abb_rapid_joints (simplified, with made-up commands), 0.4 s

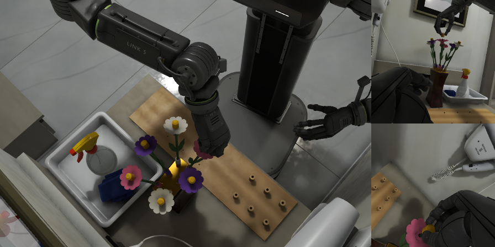R joints 94 22 -94 114 68 -64 24, 441 49 1109, 18 -21 -96, 36 92 -13, 8, tips 14 33 103, 18 54 104, 3 52 102, -8 34 55, -18 33 50. L joints -55 13 21 115 122 -61 -61, 197 201 925, 15 -87 -47, -91 6 -40, 81, tips 13 11 103, 17 -89 104, 3 -90 106, -11 -90 102, -24 -88 86. Torso joints 835. Base. Camera 687 201 1912, -29 -25 -92, -52 85 -6
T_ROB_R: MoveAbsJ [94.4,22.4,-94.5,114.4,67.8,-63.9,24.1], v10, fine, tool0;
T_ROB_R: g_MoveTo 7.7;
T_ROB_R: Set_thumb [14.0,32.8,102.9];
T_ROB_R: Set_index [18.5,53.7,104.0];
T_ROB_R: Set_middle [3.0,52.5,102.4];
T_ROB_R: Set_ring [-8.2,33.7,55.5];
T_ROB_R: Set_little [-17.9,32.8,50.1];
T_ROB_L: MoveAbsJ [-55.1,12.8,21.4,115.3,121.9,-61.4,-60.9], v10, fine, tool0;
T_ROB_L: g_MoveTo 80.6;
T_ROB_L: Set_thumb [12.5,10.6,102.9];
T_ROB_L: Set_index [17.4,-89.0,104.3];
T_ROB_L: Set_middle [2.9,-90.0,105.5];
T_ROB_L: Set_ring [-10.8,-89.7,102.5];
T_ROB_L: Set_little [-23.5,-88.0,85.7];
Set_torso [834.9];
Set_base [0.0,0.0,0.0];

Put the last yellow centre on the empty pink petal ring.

T_ROB_R: MoveAbsJ [94.1,22.6,-94.7,114.4,67.3,-63.6,24.0], v10, fine, tool0;
T_ROB_R: g_MoveTo 0.0;
T_ROB_R: Set_thumb [14.1,40.2,100.0];
T_ROB_R: Set_index [18.0,49.8,102.9];
T_ROB_R: Set_middle [3.4,49.2,100.7];
T_ROB_R: Set_ring [-8.2,33.7,55.8];
T_ROB_R: Set_little [-17.3,32.8,50.3];
T_ROB_L: Set_thumb [12.6,11.3,102.8];
T_ROB_L: Set_index [17.3,-89.2,104.2];
T_ROB_L: Set_middle [2.9,-90.2,105.5];
T_ROB_L: Set_little [-23.6,-87.9,85.9];
Set_base [-0.2,-0.2,0.0];
